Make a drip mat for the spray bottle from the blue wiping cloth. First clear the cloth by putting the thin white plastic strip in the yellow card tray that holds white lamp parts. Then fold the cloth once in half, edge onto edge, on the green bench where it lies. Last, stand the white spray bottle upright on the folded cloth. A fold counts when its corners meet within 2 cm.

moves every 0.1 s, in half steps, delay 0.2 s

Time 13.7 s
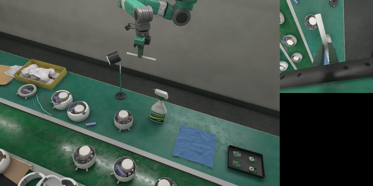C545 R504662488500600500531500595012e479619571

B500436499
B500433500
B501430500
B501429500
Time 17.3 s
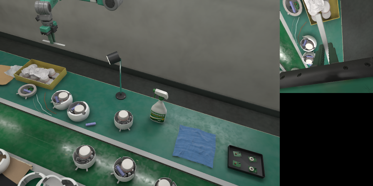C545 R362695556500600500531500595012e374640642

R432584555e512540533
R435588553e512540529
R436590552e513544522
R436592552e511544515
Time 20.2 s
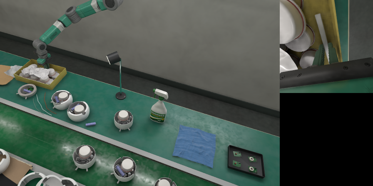C545 R325778586500600500531500595012e383681637

hold
hold
R500500500500500500506
hold
hold
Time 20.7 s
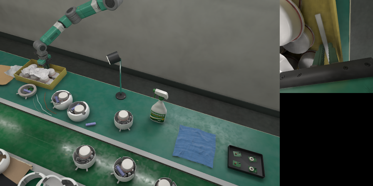C545 R326779586500600500531500595012e383681637

hold
R500496500
R500478500
R499456502
R497426501
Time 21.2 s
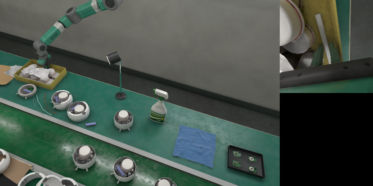C545 R326778586500600500531500595018e383681638

R500404500e490450541
R510394496500494500500e487442542
R524394488501488498503e489444537
R544402477501476498500e495450535
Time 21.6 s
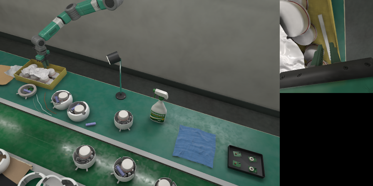C545 R326763585499600500531500595018e381672645

R561406467499466497500e496452531
R572410462499462497500e496450526
R574410461501462498500
R575410459501460498500
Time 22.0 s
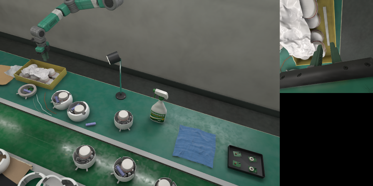C545 R335744581499600500514500599021e380662652

R574412461501460498503
R575412459501460498500e492454499
R576412457499462497500e489450489
R578414456499460497500
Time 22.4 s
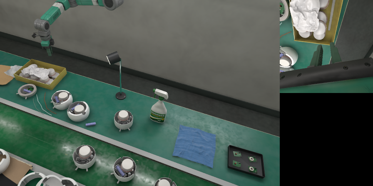C545 R349726573499600500487500599024e379653653

R579416459501460498503
R580418457501460498500
R582418453501460498500e486458466
R583420454500460500500
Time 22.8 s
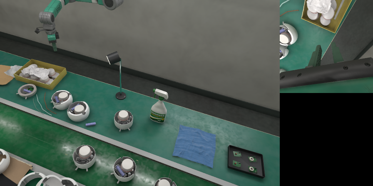C545 R364709565499600500462500592027e377644650

R585422455500460500503
R585422455501460498500e487458452
R584422452501460498500e488452443
R584424452499460497500
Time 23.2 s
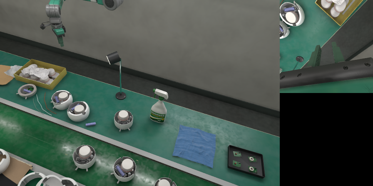C545 R381693557499600500438499579030e374636642

R589426452499460497503
R588428454501462498500
R586428453501462498500e500458420
R583430454501462498500e505456420
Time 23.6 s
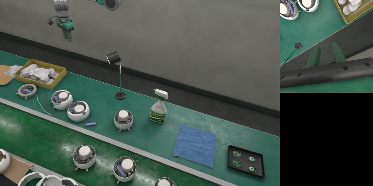C545 R398678548499600500420500559033e373628628

R577436458501466498500e508462421
R561450467500474500500e508472438
R542466476500480500500e507480457
R522482487
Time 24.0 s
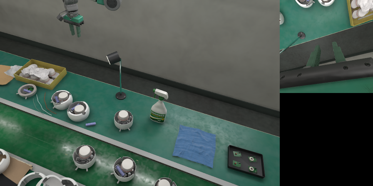C545 R414665539500600500408500538033e374620613

hold
hold
hold
R500500500 B500502500
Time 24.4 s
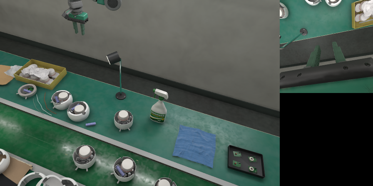C545 R418662537499600500405499532033e375618610

B500508500
B500515500
B499523500
B499531500
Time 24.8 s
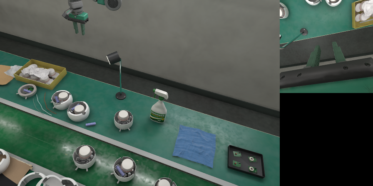C545 R419662536500600500405499532033e378619609

B500539500
B500545501
B500551501
B500557500
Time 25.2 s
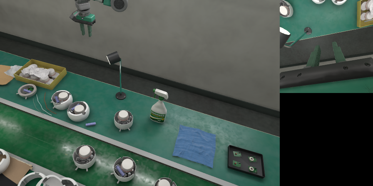C545 R433662531500600500405500532033e393619604

B500561500
B500565501
B500566501
B500568500
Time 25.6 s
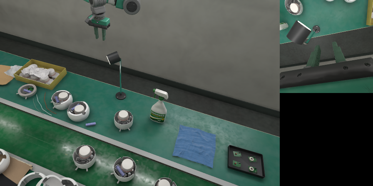C545 R457662522500600500405500532033e418619594

B500571500
B500571501
B500570501
B500569500
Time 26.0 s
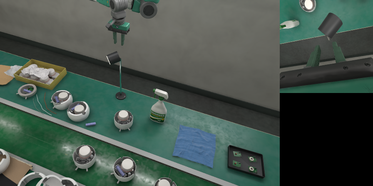C545 R486662511500600500405500532033e446619583

B500565500
B500561500
B500557501
B500553501
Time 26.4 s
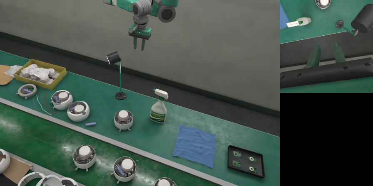C545 R514662501500600500405500532033e473618573

B500547500
B500540500
B500533500
B500526500
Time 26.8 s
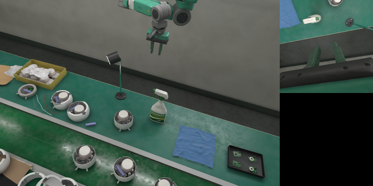C545 R534662493499600500405499532033e493618565

B500519500
B500510500
hold
hold
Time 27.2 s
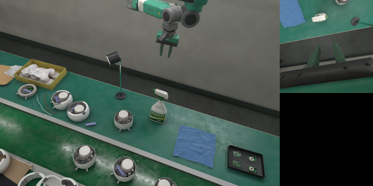C545 R544662489500600500405500532033e501618562

hold
hold
R514512493
R531528482
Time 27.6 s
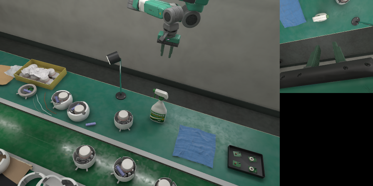C545 R544662489500600500405499532033e501618562

R554546472
R569558463
R579568459e516518418
R583570456e522516414
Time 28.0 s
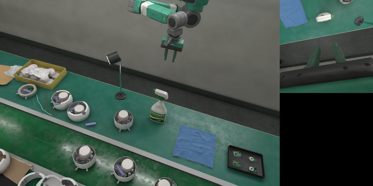C545 R553670484499600501405499532033e502621553

R585572457
R585574455
R585576455
R583576456
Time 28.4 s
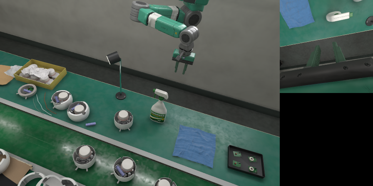C545 R570684476499600501405499532033e508625535

R580578457e546534419
R580582457
R580580457
R579582459
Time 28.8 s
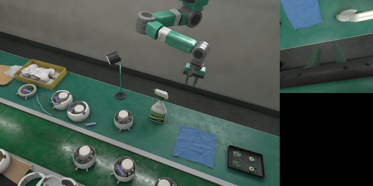C545 R586700467499600501405499532033e517633518

R575584459
R575588459e565548440
R573590458
R572590460
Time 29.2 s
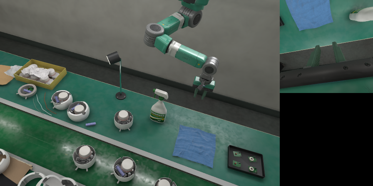C545 R601716459499600501405499532033e529643505

R569590463
R569594463e575558464
R567594462e577554469
R567596462e582554473
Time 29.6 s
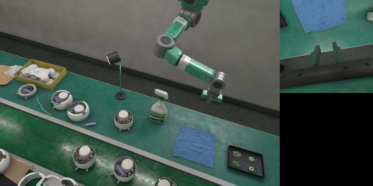C545 R615734452499600501405499532033e544654496

R564598464e584556478
R562598465e588556484
R558594468e588556490
R553584470e586550496
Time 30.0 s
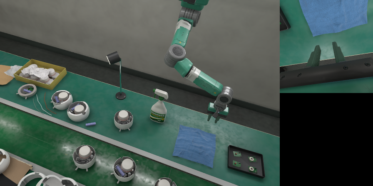C545 R628754445499600501405499532033e562665491

R542568476e571540501
R529548482e553528502
R515526489
hold
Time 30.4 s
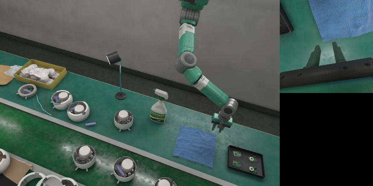C545 R637768440499600501405499532033e577674491

hold
hold
hold
R499516497
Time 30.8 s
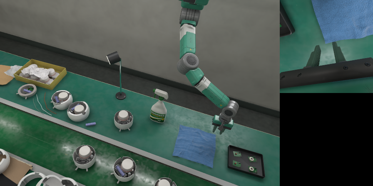C545 R638769440500600500405500532033e578674491

R496532494
R498544495
R498546495
R500540496
R499530497
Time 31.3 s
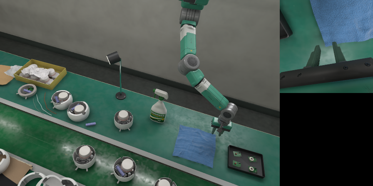C545 R637775439500600500405500532033e582679492

R496514500
R490506503500502500493
R488504504
R485504505500500500485
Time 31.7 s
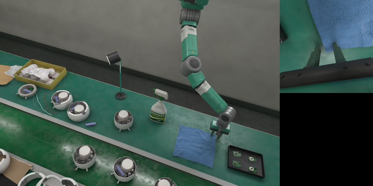C545 R637780439500600500405500532033e583681493

R488504504
R491504505498500499493e487496499
R490504504
R494504504500500500497
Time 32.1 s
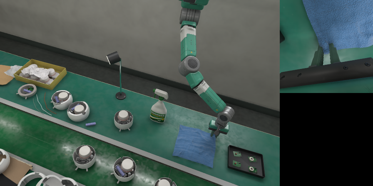C545 R635780439500600500405500532010e581681493

hold
R499504502500500500506
hold
R497504503500500500495
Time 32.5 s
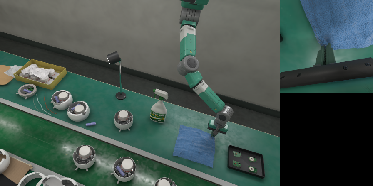C545 R634780439500600500405500532003e580680493

hold
hold
hold
hold
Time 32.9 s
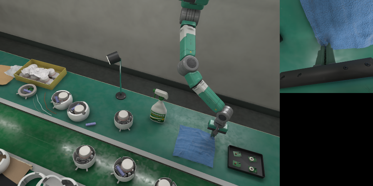C545 R634780439500600500405500532002e580680493

R499504502500500500490
R494494500500498500500
R482480497500494500500
R465462490500488500500
R449446482500484500500
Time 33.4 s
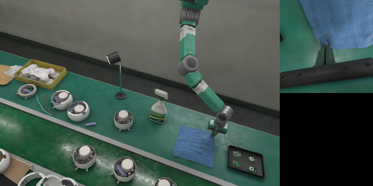C545 R633779440500600500405500532002e578679493

R433444479501480503500e445462493
R418454478502476505500e445462497
R411470481503476508500e449468503
R404484487503476510500
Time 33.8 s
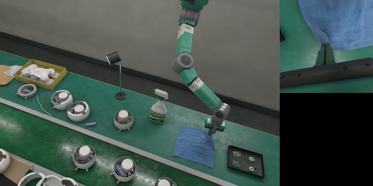C545 R623769436499600500402499520002e567673492

R405498494500478511500
R403512504502480512500
R411522518502490512500e457498515
R424524532502502512500e459498516
